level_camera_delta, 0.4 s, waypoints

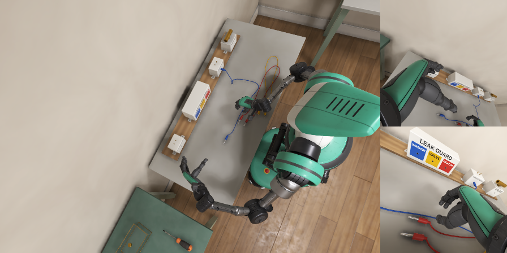R 64 1332 510, -17 99 -2, -74 -11 66, 24, tips 15 27 125, 24 67 126, 6 66 126, -10 40 66, -22 39 59. L -190 1042 152, 22 36 91, 96 -25 -14, 96, tips 15 12 123, 21 -106 124, 4 -106 125, -13 -107 122, -28 -104 102. Base. Camera 1402, -19 94 29, 98 20 0

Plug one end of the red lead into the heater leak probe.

R507507469499483484499t500500500i500500500m500500500r500500500l501500500 L500500500 B500500500
